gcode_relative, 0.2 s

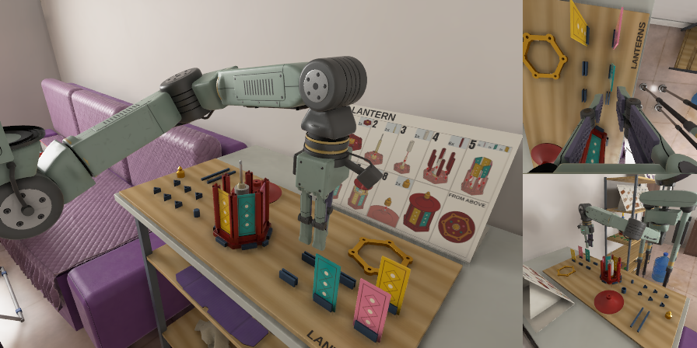R 541 -395 163, 0 1 -100, -100 -5 0, 22. Base. Camera 147 -607 480, 69 59 -43, 65 -76 0

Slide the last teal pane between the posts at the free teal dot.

G91 G1 X-2.7 Y-16.8 Z-5.2 A-0.1 B0.0 C-4.1 S22.0
